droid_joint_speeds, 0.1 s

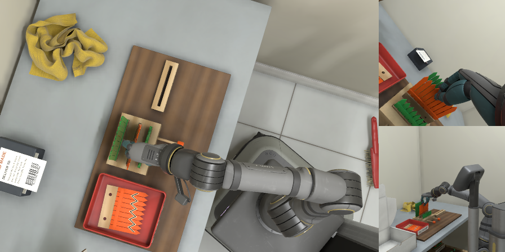R joints -76 -24 -40 94 -32 48 11, 462 135 139, 37 5 -93, 84 42 36, 0, tips 13 36 104, 17 45 106, 4 46 105. Torso joints 179. Camera 334 93 1268, 6 -7 -100, -76 -65 0

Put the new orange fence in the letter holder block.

[-0.20, 0.16, -0.34, -0.23, 0.32, 0.13, -0.20, 1.00, 0.000, 0.000, 0.000, 0.000, 0.000, 0.000, 0.000, 0.000, 0.000, 0.000]
